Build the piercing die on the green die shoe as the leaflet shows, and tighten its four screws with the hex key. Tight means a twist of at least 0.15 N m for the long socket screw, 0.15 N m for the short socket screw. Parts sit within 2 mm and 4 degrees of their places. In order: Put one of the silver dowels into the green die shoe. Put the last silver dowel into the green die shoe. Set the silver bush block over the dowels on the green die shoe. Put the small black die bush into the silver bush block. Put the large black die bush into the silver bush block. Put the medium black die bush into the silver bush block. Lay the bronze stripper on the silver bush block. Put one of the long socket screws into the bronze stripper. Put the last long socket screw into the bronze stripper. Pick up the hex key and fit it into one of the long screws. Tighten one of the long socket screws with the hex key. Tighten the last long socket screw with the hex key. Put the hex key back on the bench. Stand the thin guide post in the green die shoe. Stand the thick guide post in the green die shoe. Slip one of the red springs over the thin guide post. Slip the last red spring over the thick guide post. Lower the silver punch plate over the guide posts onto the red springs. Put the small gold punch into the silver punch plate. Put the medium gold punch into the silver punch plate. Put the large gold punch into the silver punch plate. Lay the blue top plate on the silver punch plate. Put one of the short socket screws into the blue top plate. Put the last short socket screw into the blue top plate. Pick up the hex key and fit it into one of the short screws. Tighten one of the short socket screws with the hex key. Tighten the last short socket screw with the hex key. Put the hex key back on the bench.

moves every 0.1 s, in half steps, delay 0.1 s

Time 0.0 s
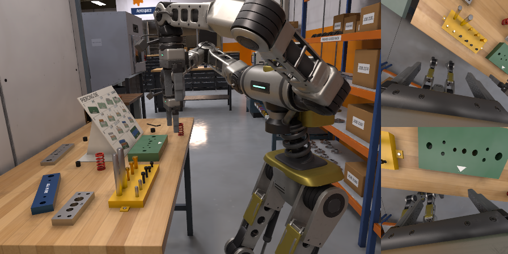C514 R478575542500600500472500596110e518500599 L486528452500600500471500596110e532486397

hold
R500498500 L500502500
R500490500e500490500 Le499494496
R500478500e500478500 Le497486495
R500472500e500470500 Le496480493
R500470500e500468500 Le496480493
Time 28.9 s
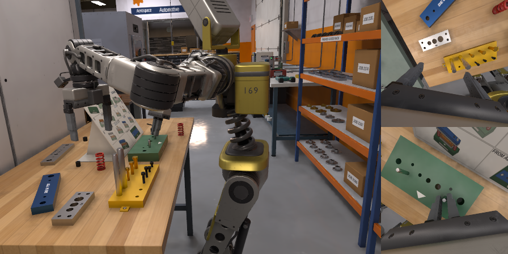C514 R454589570474594478435500576020e509508634 L430548438500600500558500581074e480512390

R500480500 L494452499500512500500
R500460502 L487464497500522500500
R504446509500502498500 L482504494500532500500
R511438524501508496500 L478546493500538500500
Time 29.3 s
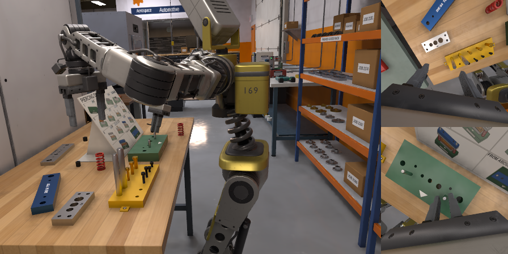C514 R455582571474594478435500576020e513506635 L428542438500600500570500572074e478510392

R526442552504518491500 L477572491500538500500
R537448576505526487500 L478578493500538500500
R542452589507528484500e582500519 L478580493500538500500
R545454592507530484500e581504513 L478580493500538502500
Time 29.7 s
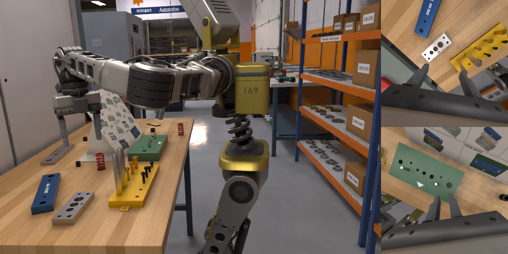C514 R462570585479597485449502586020e528504639 L423558436501600500587499549074e478513391

R545454592508530482500 L476580493500538502500
R547454594508530482500 L478578493500538502500
R545454594508532482500 L476578493500540500500
R545454592506532482500 L478578493500540500500
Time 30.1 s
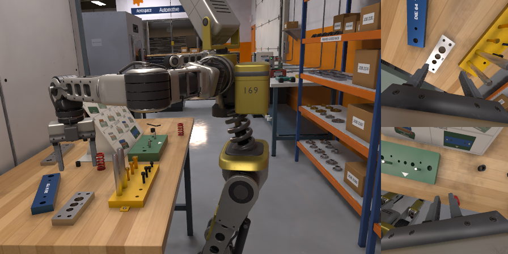C514 R472560605488599494470503595020e543508640 L418575434501600500598499521074e476515392

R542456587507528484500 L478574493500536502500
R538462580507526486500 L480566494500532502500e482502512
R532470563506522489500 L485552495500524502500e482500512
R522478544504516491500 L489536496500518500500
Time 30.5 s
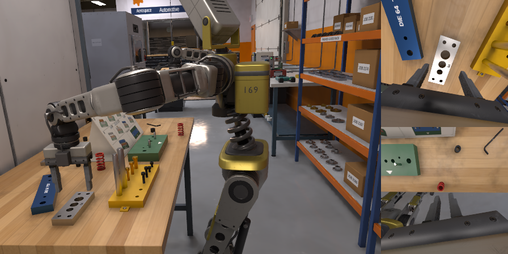C514 R480551621497600498488501599020e550511640 L414590433500600500600500498074e472516395

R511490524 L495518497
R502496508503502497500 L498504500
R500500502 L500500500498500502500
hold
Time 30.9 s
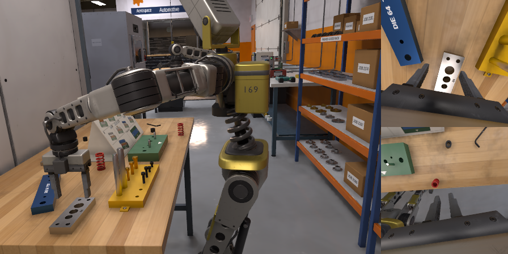C514 R481550624500600500492500600020e550511640 L413592433500600500600500493074e471516395

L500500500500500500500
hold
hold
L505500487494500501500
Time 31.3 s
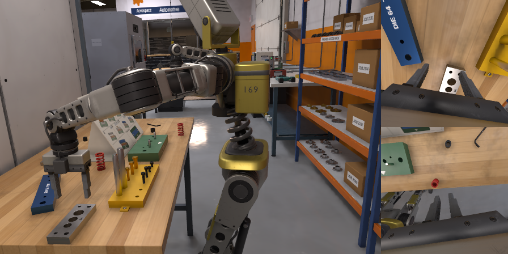C514 R481550624500600500492500600020e550511640 L413592433500600500600500493074e471516395

L512498471488502501500
L517498455484502501500
L517498447480502502500
L519498445480504500500
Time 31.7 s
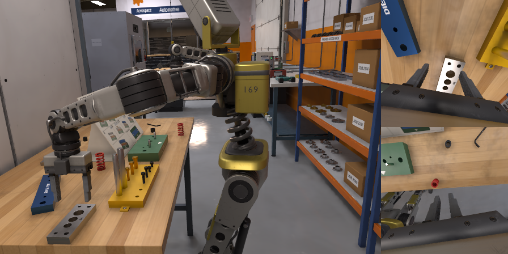C514 R481550624500600500492500600020e550511640 L416592424499599489600501492074e475516393

L517498449480504500500
L514500460484502501500
L510500471488500501500
L507500484492500500500
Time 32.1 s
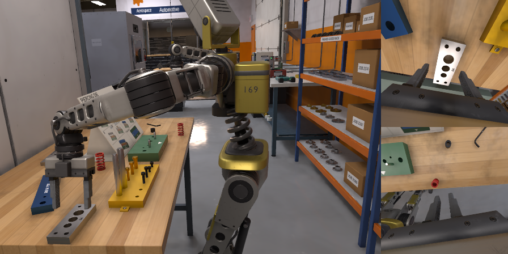C514 R481550624500600500492500600020e550511640 L419591415498597477600500490074e478517391

L503500493
hold
L500500500
L500504500
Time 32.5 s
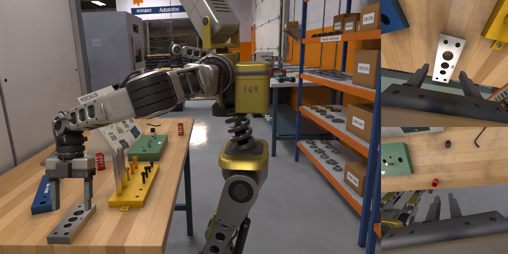C514 R481550624500600500492500600020e550511640 L419591414498597475600500490074e479517391

L502520498
L501536496
L502542498
L500538498
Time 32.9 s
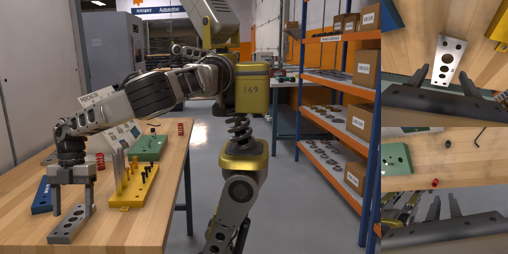C514 R481550624500600500492500600020e550511640 L420598414498597475600500490074e477518392

L500522500
hold
hold
L500500500500500500460
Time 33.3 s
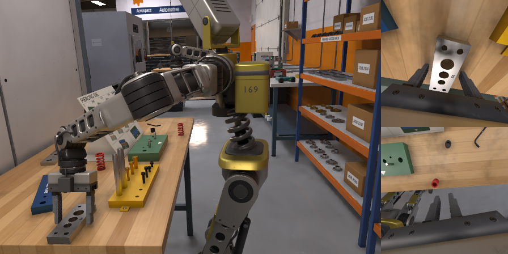C514 R481550624500600500492500600020e550511640 L420601414498597475600500490074e476518392

L500500500500500500460
L500500500500500500460
L500500500500500500490
L500500500500500500490
L500500500500500500490
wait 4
L500478500
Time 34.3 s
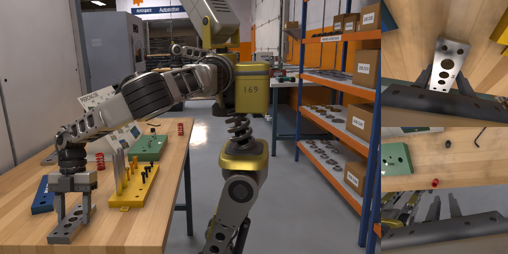C514 R481550624500600500492500600020e550511640 L419601414498597475599500490056e476518392

L500452500
L496416501
L498390502
L498380502
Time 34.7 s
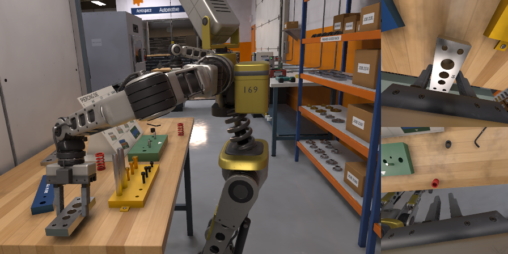C514 R481550624500600500492500600020e550511640 L420590414498597475600500490056e481517390

L498382502
L498382502
L499382504
L504386518
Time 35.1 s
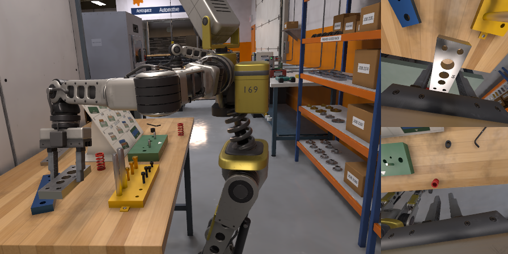C514 R481550624500600500492500600020e550511640 L420565414498597476599499490056e482515390

L508398537
Re500500498 L513434569e469476515
L519472596e462472521
L522498608e455474526
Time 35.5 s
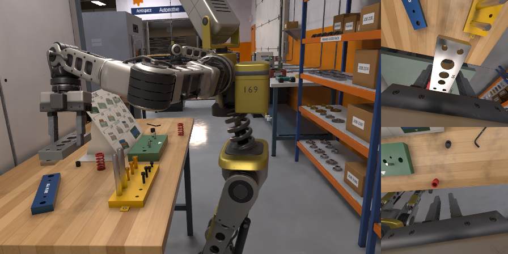C514 R481550624500600500492500600020e550511640 L422549424498597476600500490056e476511393

L522510610500500500500e450476532
L524516609e445474539
L524516609
L524516609
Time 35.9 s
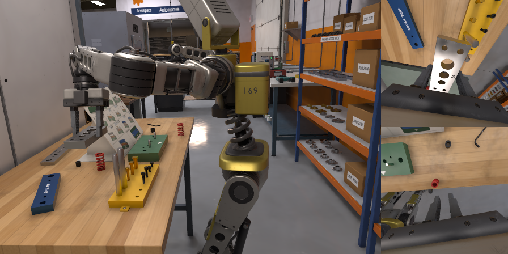C514 R481550624500600500492500600020e550512640 L427553447498597475600500490056e464506401

L523514612
L525514611500498500500
L525516611e437480584
L524516609e442482591
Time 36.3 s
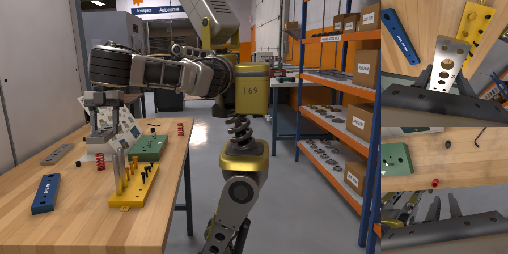C514 R481550624500600500492500600020e550512640 L432557470498597475600500491056e450502417

L522516610e447488596
L524516609e453496603
L525516611e461498609
L525516611e469500611
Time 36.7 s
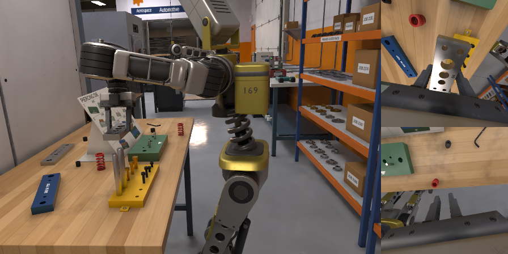C514 R481550624500600500492500600020e550512640 L437562493498597475600499491056e440501439

L524516609e479502607
L524516609e487506609
L524514609502498502500e496512610
L524514609e504514610
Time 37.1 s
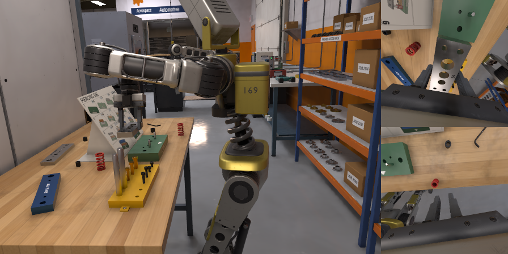C514 R481550624500600500492500600020e550512640 L442567517498597475600500491056e437503462

L524516607e512516608
L524516607500500500500e520520610
L524516607e529520604
L522518600e535520595
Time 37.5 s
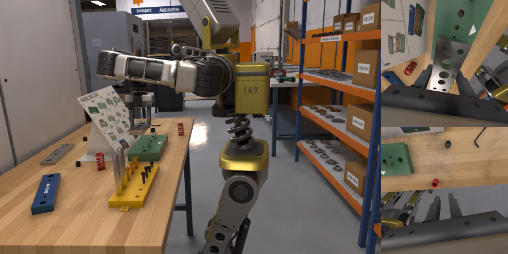C514 R481550624500600500492500600020e550512640 L447572540498597475600500492056e441507485

L519524584e537522582
L512530553500498500500e526524552
L505530523e512524528
L501518506e504510507
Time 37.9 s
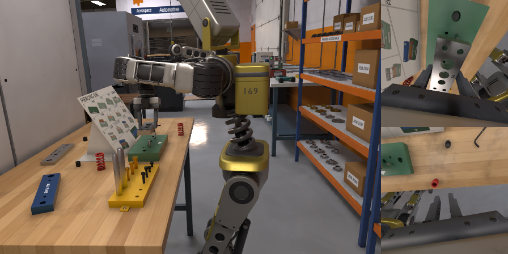C514 R481550624500600500492500600020e550512640 L450579554498597475600500493056e446513498

hold
hold
L500492502
hold
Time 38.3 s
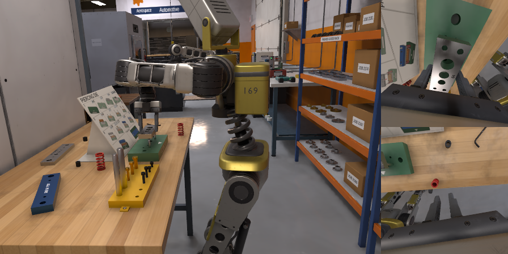C514 R481550624500600500492500600020e550512640 L450581555498597475600500493056e446513498

L500502502
L500510502
L500514502
L500514500
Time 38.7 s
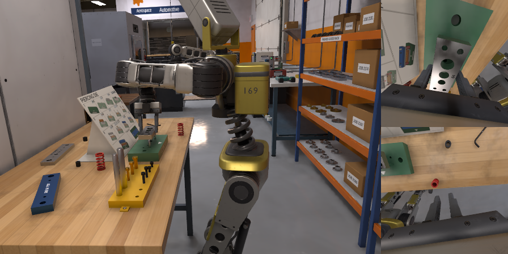C514 R481550624500600500492500600020e550512640 L450583555498597475600500493056e447515498

L500520500
L500528500
L500526500
L500518500
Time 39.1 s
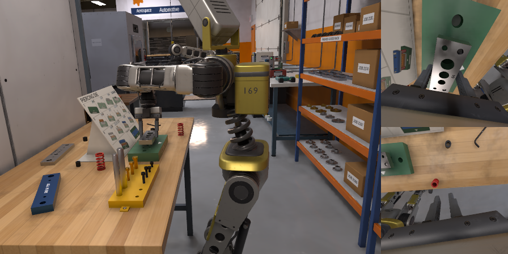C514 R481550624500600500492500600020e550512640 L450589555498597475600500493056e447519499

L502506500
hold
hold
hold
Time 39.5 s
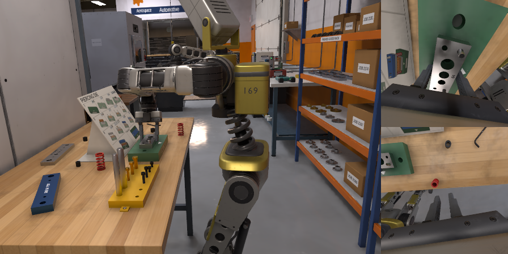C514 R481550624500600500492500600020e550512640 L450592555498597475600500493056e447520499

hold
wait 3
L502498500500502500510
hold
L502498500500500500500
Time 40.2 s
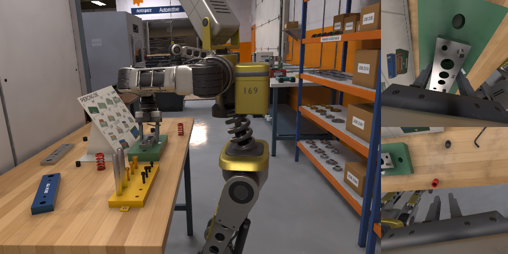C514 R481550624500600500492500600020e550512640 L450591555498597475600500492066e447519499

L500502500
L500492500
L500472500
L491458488502498500468
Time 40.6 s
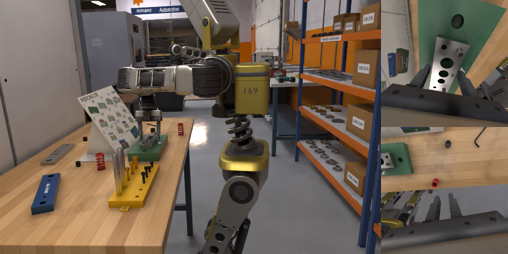C514 R481550624500600500492500600020e550512640 L450589555498597475600500493066e447518499

L476458466506496501500e473466453
L463462443510494500500e462464422
L457464426514492499500e460468400
L453468416516492499500e464476383
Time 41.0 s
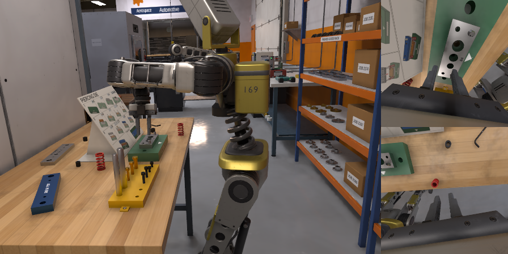C514 R481550624500600500492500600020e550512640 L443580544499598482600501497034e440511483

L448472415518490498500e473482379
L443478418518490498500
L434482422518490500500
R500500500 L425490430517488502500
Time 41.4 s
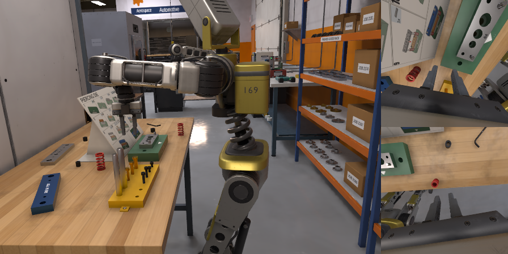C514 R481550624500600500492500600020e550512640 L431575526500600496600500504034e436509457

L416500443516488500500
L407510457516490500500
L401522471515492503500e504520471
L400532483515492503500e500524492
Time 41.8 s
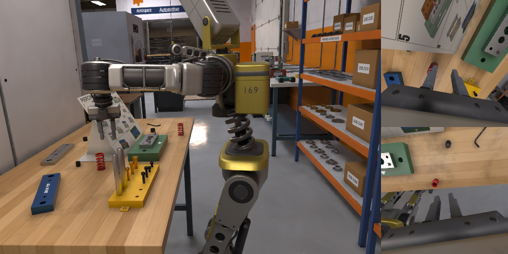C514 R481550624500600500492500600020e550512640 L411577516499600509599500512034e437513445

L400540493513492501500e497532513
L408546502511492502500e496536528
L418548510509494502500e496536540
L433544511507496503500e496530546
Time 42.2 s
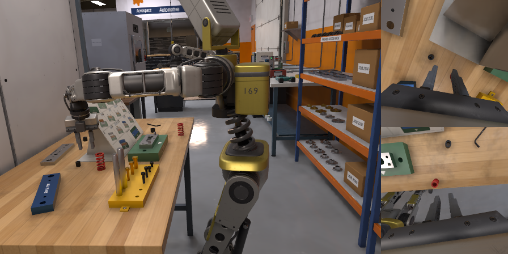C514 R481550624500600500492500600020e550512640 L391586516498598517598499517034e436520450

L451534511505498503500e498524539
L471522508503498503500
hold
hold
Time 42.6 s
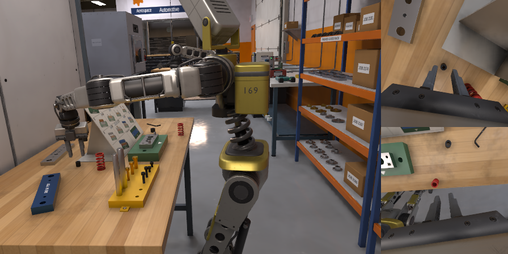C514 R481550624500600500492500600020e550512640 L384591517496598520598500519034e436524456

L500500502
hold
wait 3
L500500502
hold
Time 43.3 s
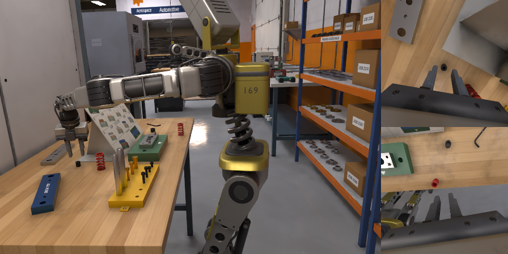C514 R481550624500600500492500600020e550512640 L384591517496598520598500519034e436524456

hold
hold
L498516500
L498532500
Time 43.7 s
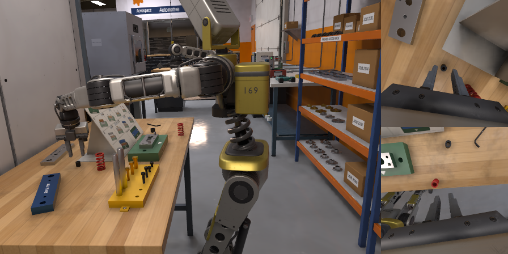C514 R481550624500600500492500600020e550512640 L384592518496598520598500519034e436525456

L500536500
L500528500
L500516500
L500506502
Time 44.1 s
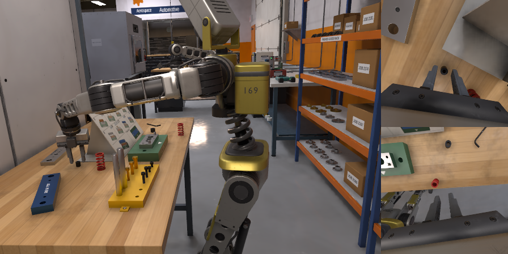C514 R481550624500600500492500600020e550512640 L384599518496598520598500519034e436528458

hold
L500500500500500500466
hold
hold
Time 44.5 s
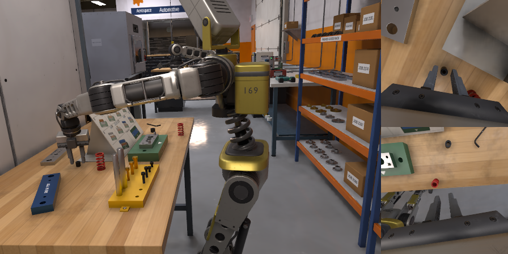C514 R481550624500600500492500600020e550512640 L384599518496598520598500519017e436528458

hold
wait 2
L500478500
L500452500
L500426500
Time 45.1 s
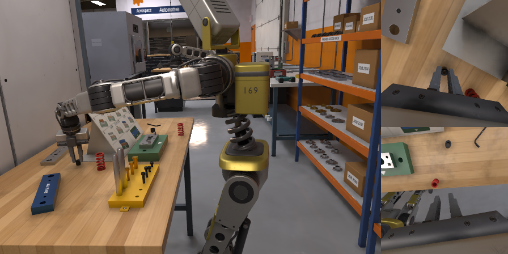C514 R481550624500600500492500600020e550512640 L384594518496598520598500519017e436526457

L500412500e497452488
L500398500e498446490
L500394500e501444496
Re502498500 L500392500
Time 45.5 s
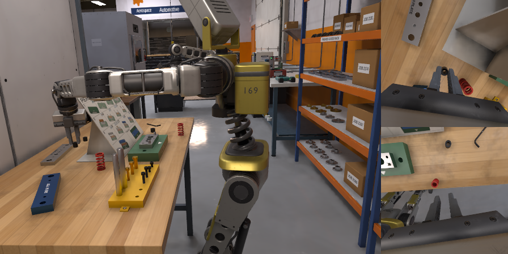C514 R481550624500600500492500600020e550512640 L384573518496598520598500519017e435515454

L502394500
L513394503
L530408508
L559442516
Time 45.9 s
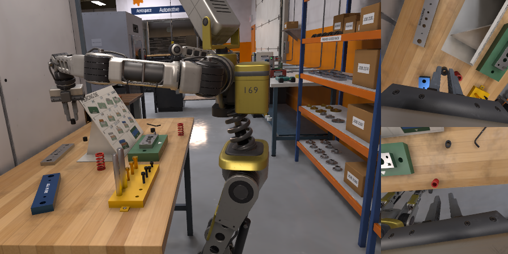C514 R481550624500600500492500600020e550511640 L387551519496598520598500519017e437504454

L587482522
L599510523
L602524525
L602530527e504500481
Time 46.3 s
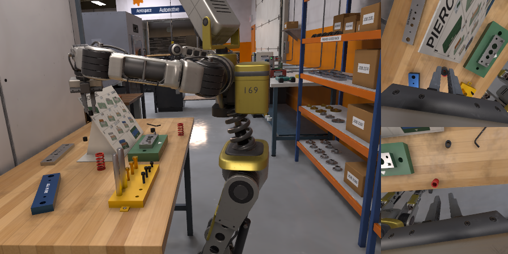C514 R481550624500600500492500600020e550511640 L407550523495598519598501519017e438503447

L601532529e502498491
L601534531e499502504
L598538534e496506517
L593542539e494506530
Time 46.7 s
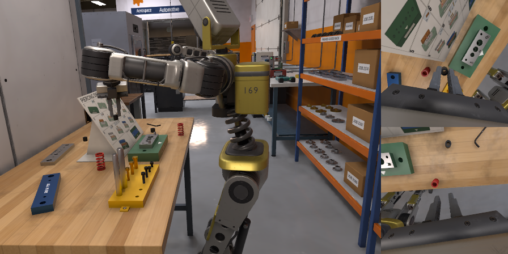C514 R481550624500600500492500600020e550512640 L429558530496598519598501519017e437503447

L586546545e493510543
L576554555e492514557
L560560560
L545564558
